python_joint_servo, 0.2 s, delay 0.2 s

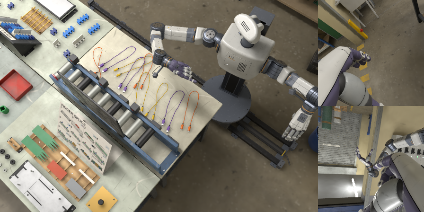R joints 79 72 -52 110 -11 47 -29, 478 -172 442, 38 69 61, -31 72 -62, 72, tips 15 -12 123, 15 105 124, 6 44 74, -10 40 66, -22 39 59. L joints 128 66 -70 92 91 -110 26, 451 399 417, 0 0 -100, -100 0 0, 96, tips 15 12 123, 21 -106 124, 4 -106 125, -13 -107 122, -28 -104 102. Torso joints 576. Base. Camera 1171 133 1880, -31 -22 -93, -52 85 -3
right.servo_j([1.379, 1.258, -0.901, 1.928, -0.187, 0.814, -0.504])
right.gripper.move(0.072)
right.move_thumb(0.015, -0.012, 0.123)
right.move_index(0.015, 0.105, 0.124)
right.move_middle(0.006, 0.044, 0.074)
right.move_ring(-0.010, 0.040, 0.066)
right.move_little(-0.022, 0.039, 0.059)
left.servo_j([2.226, 1.150, -1.229, 1.601, 1.585, -1.922, 0.455])
left.gripper.move(0.096)
left.move_thumb(0.015, 0.012, 0.123)
left.move_index(0.021, -0.106, 0.124)
left.move_middle(0.004, -0.106, 0.125)
left.move_ring(-0.013, -0.107, 0.122)
left.move_little(-0.028, -0.104, 0.102)
torso.move(0.576)
base.move(0.000, 0.000, 0.000)

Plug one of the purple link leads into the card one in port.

right.servo_j([1.628, 1.141, -1.151, 1.938, -0.659, 1.080, -0.472])
right.move_index(0.015, 0.106, 0.124)
right.move_ring(-0.010, 0.040, 0.067)
right.move_little(-0.021, 0.039, 0.060)
left.servo_j([2.244, 1.152, -1.254, 1.600, 1.593, -1.914, 0.455])
